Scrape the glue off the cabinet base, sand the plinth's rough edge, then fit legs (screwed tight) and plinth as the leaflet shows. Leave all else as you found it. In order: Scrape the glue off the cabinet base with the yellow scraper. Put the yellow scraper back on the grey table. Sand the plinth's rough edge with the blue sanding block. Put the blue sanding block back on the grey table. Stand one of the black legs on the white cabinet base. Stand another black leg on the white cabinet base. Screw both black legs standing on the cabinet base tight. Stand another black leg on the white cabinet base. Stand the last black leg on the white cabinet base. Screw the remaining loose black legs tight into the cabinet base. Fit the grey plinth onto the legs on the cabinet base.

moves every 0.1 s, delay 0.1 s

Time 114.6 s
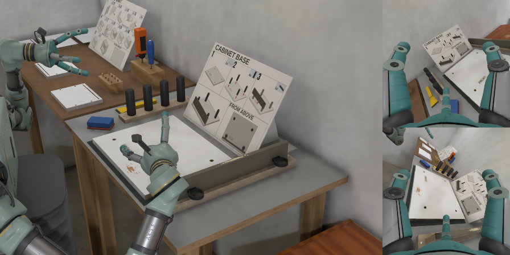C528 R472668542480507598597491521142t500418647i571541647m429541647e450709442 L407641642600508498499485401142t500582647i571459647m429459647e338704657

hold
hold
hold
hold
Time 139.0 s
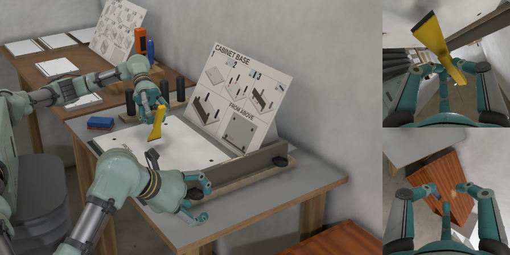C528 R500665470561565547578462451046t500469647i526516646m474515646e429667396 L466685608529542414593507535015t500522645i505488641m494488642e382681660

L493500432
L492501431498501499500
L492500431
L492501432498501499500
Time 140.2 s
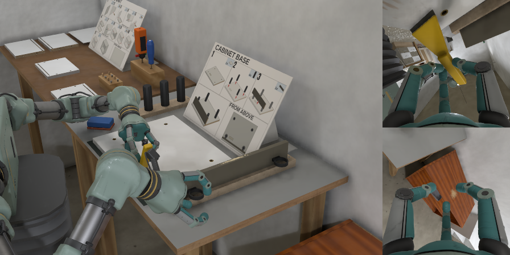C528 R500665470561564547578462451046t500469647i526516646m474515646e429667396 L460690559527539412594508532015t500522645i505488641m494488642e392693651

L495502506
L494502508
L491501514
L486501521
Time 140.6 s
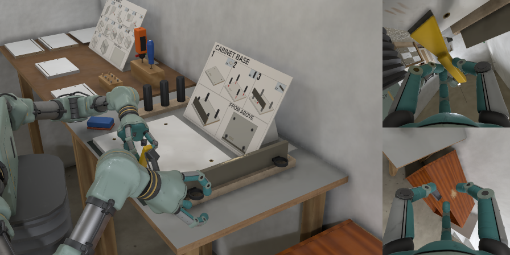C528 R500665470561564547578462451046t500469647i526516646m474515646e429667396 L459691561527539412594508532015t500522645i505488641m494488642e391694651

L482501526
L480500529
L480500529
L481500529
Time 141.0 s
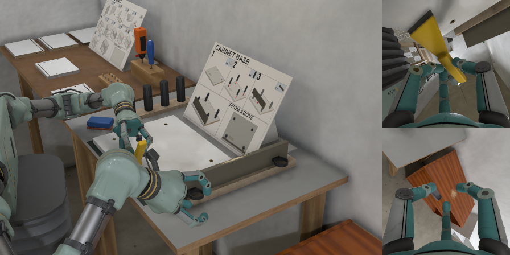C528 R500665470561564547578462451046t500469647i526516646m474515646e429667396 L454691569527539412594508532015t500522645i505488641m494488642e383693655

L481500528
L482498527
L490492523
L501487519
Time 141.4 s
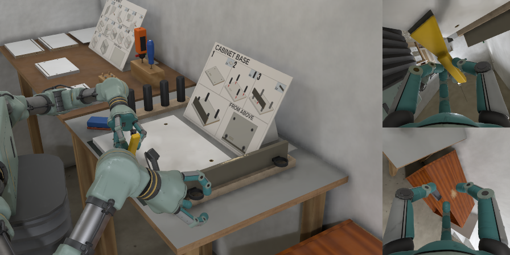C528 R500665470561564547578462451046t500469647i526516646m474515646e429667396 L448690578527539412594508532015t500522645i505488641m494488642e374690660

L523485515
L541486513
L549488511
L545490510
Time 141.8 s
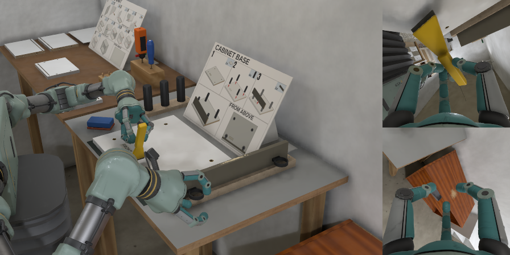C528 R500665470561564547578462451046t500469647i526516646m474515646e429667396 L457686583527539412594508532015t500522645i505488642m494488642e378688659

L529493507
hold
hold
L499499500
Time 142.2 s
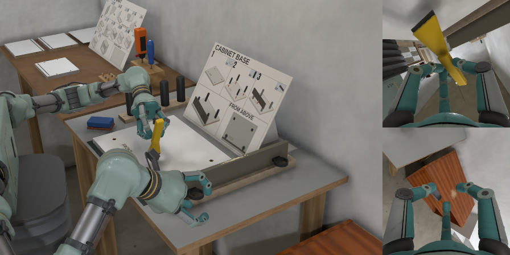C528 R500665470561564547578462451046t500469647i526516646m474515646e429667396 L467684585526539412594508532015t500522645i505488642m494488642e388686656

L499499500
hold
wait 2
L498486500502497506500
L498473500505494512500
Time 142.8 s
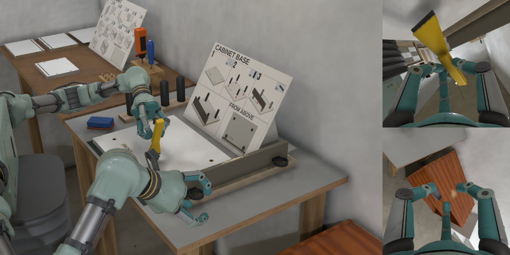C528 R500665470561565547578462451046t500469647i526516646m474515646e429667396 L467685585527539412594508532015t500522645i505488642m494488642e388686656

L499461500507491517500
L499458500507490520500
L498460504507489520500
L496464511507489520500
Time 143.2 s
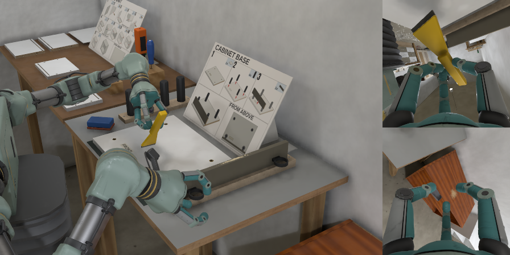C528 R500665470561564547578462451046t500469647i526516646m474515646e429667396 L467675585526549417589521541015t500522645i505488642m494488642e392676657

L492475527508488519500
L488487542507488518500
L485498556507487517500
L482503563507487516500
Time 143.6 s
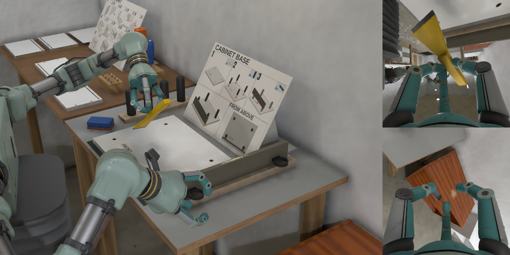C528 R500665470561564547578462451046t500469647i526516646m474515646e429667396 L465666592525563426576535555015t500522645i505488642m494488642e393664658

L482506567508487515500
L482506567508487515500
L482507566508485515500
L482506565508484515500
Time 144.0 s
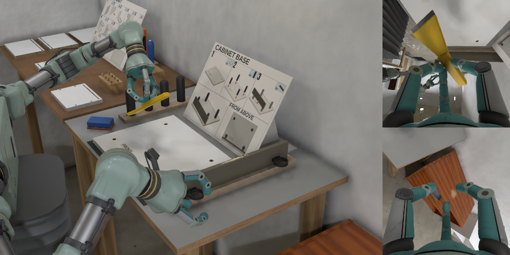C528 R500665470561564547578462451046t500469647i526516646m474515646e429667396 L460668615523573436560542569015t500522645i505488642m494488642e385657661

L482506564508483514500
L483506562509483514500
L484506559510482513500
L485506556510482513500
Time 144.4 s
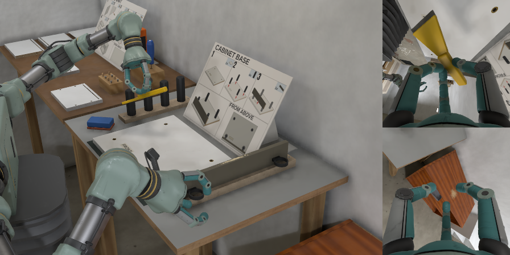C528 R500665470561564547578462451046t500469647i526516646m474515646e429667396 L455671637521582447538543582015t500522645i505488642m494488642e379652663

L485505553510481512500
L486505552510481511500
L486504550510480511500
L487504548511480510500
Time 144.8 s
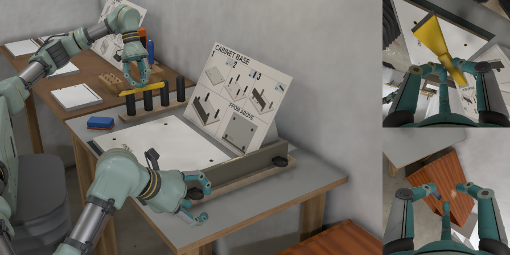C528 R500665470561565547578462451046t500469647i526516646m474515646e429667396 L451674656519590462513536592015t500522645i505488642m494488642e377647663

L487504546511480510500
L487504545511480510500
L488504545511480510500
L488504545511480510500
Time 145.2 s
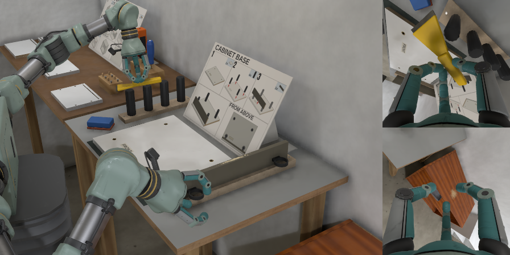C528 R500665470561564547578462451046t500469647i526516646m474515646e429667396 L448676673515596477487525596015t500522645i505488642m494488642e377643663

L488505545511480510500
L488507544511480509500
L489519540510482509500
L491533534508485507500
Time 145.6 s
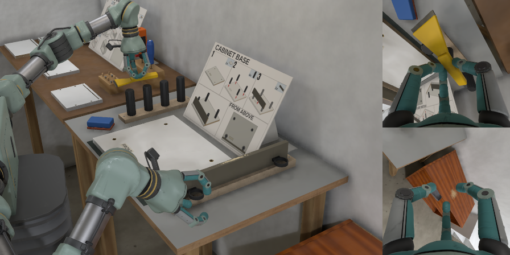C528 R500665470561565547578462451046t500469647i526516646m474515646e429667396 L444678689508599492463510592015t500521645i505488642m494488642e381640661

L494550522505490505500
L497560511503495502500
L498560503
L499553499
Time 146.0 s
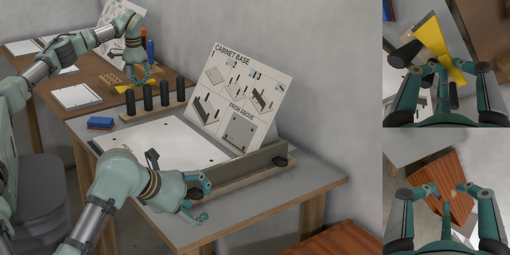C528 R500665470561565547578462451046t500469647i526516646m474515646e429667396 L443693699501600500450501587015t500521645i505488642m494488642e383647661

L498539499
L499526498t500484493i490510492m510510492
L499513499t500494498i497504498m503504498
Lt500501500i501500500m499500500
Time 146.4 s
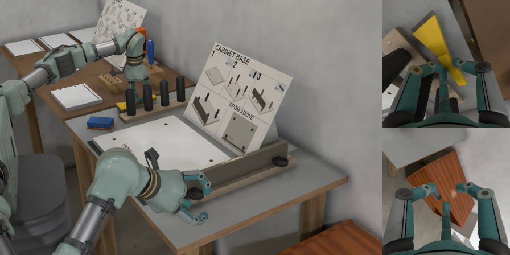C528 R500665470561565547578462451046t500469647i526516646m474515646e429667396 L442708699502600501450500587016t500522645i505488642m494488642e381656663

Lt500502500i502499500m498499500
Lt500503500i503499500m497499500
Lt500504500i503498500m497498500
Lt500509501i515495503m486495503
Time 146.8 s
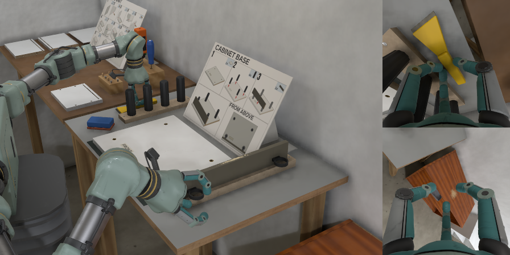C528 R500665470561565547578462451046t500469647i526516646m474515646e429667396 L443710699502600501450500587020t500524646i507487642m492487642e381657663

Lt500507501i517496504m484496504
Li515498503m485498503
Lt500502500i509499502m491499502
Li505500501m495500501
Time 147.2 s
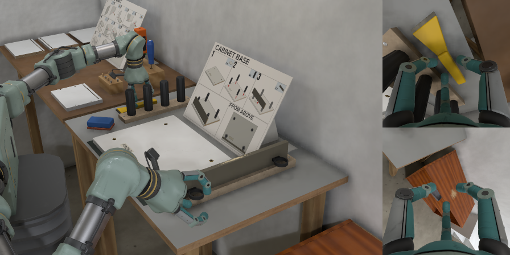C528 R500665470561565547578462451046t500469647i526516646m474515646e429667396 L443710699502600501450500587043t500532647i523483645m477484646e381657663

Li503500501
L499497499
L499487499m499500500
L499475499i501500500
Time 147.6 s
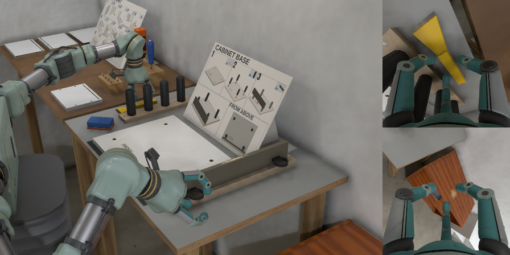C528 R500665470561565547578462451046t500469647i526516646m474515646e429667396 L443710699502600501450500587049t500533646i528483647m472484647e381656663

L499458499
L498445499
L498435499
L499433499
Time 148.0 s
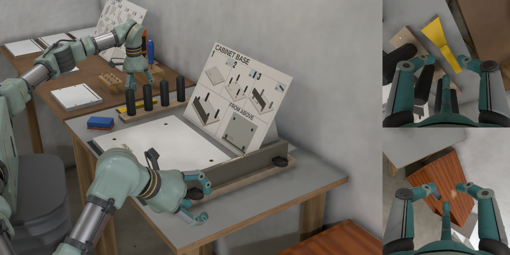C528 R500665470561565547578462451046t500469647i526516646m474515646e429667396 L442696699502600501450501587049t500533646i528483647m472484647e382650662

L499438498
L499448499
L498466498
hold
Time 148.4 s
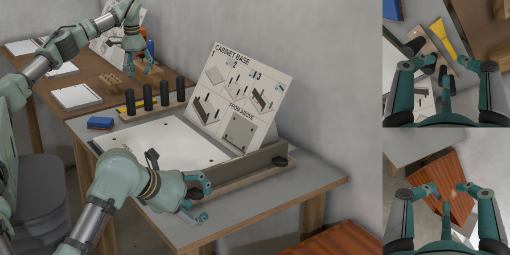C528 R500665470561564547578462451046t500469647i526516646m474515646e429667396 L443676699502600500450501587049t500533646i528483647m472484647e387638658

L498494499
hold
hold
hold
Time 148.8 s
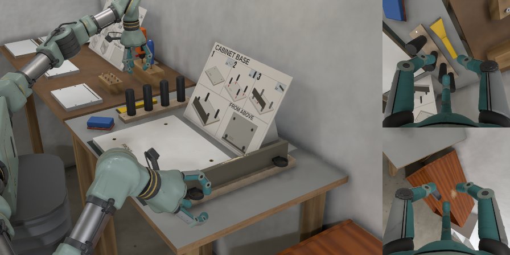C528 R500665470561565547578462451046t500469647i526516646m474515646e429667396 L442674699502600501450501587049t500533646i528483647m472484647e389635656

L495499494501508498500t500509500i507496500m492496500
L492498490501515495500t500512500i511494500m489494500
L488497486501521493500
L487497485501523492500
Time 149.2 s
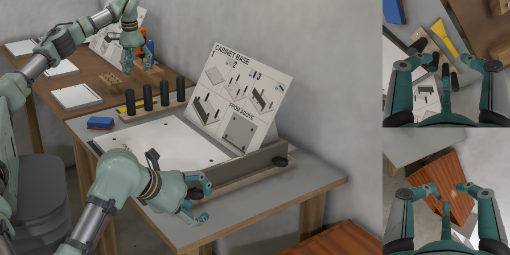C528 R500665470560565547578462451046t500469647i526516646m474515646e429667396 L441674697505600501459501591066t500542646i535480647m464480647e384636658

L487497485501523493500i502499500
L488497485501523493500
L489497485501523493500
L488496485501523492500
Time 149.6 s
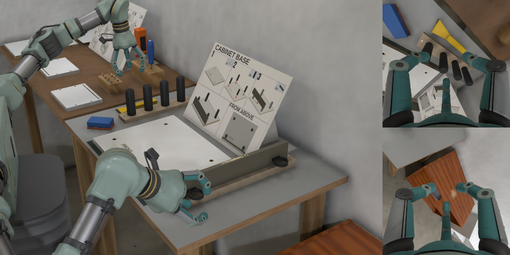C528 R500665470561565547578462451046t500469647i526516646m474515646e429667396 L437673693513599500485502599073t500544646i539478647m461478646e371639663

L488496485502523492500
L488496485503523492500
L488497485504523492500
L488497485505523492500
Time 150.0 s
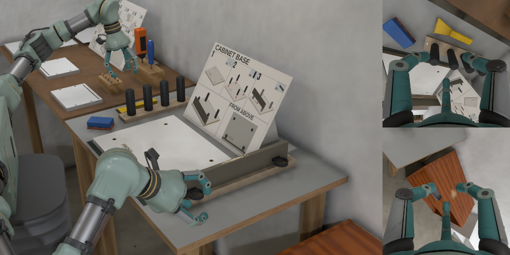C528 R500665470561564547578462451046t500469647i526516646m474515646e429667396 L434672688522598498512500599073t500544646i539478647m461478646e362642666

L488497485505522492500
L488498485505522492500
L488499486506522492500
L488501486506522492500
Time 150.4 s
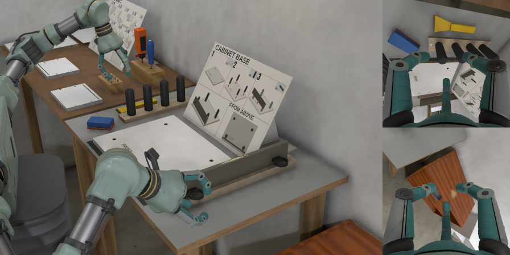C528 R500665470561565547578462451046t500469647i526516646m474515646e429667396 L430672683531595496537492593073t500544646i539478647m461478646e353646667

L488503485507522492500
L489505485507522492500
L489507485508522492500
L488509485508521492500
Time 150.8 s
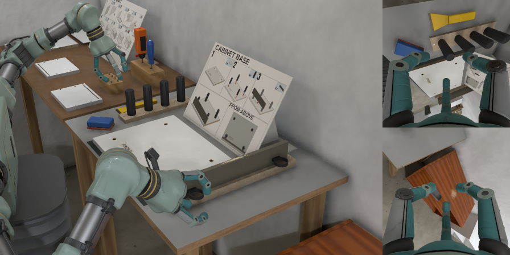C528 R500665470561565547578462451046t500469647i526516646m474515646e429667396 L427673679538592495558480579073t500544646i539478647m461478646e344650668

L488511486508521491500
L488513485508521491500
L488514486509521491500
L488514485509521491500
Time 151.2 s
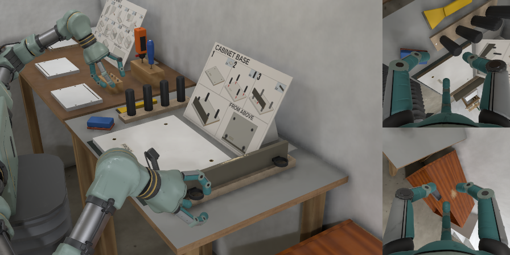C528 R500665470561565547578462451046t500469647i526516646m474515646e429667396 L423678674546588493573467560073t500544646i539478647m461478646e335655667

L488515485510520491500
L489515485510520491500
L489515485511519491500
L488515485512519491500e475514490
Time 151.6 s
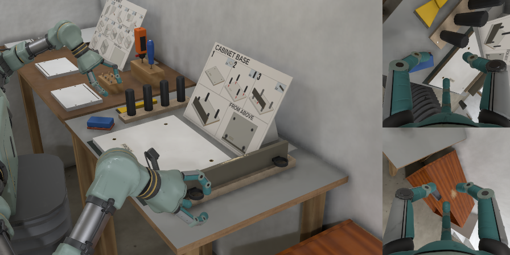C528 R500665470561565547578462451046t500469647i526516646m474515646e429667396 L420683669554584491580453537073t500544646i539478647m461478646e325659665

L488514485512519491500e476514490
L488514485513519491500e475515489
L489514486513519491500e475514488
L489515486513518491500
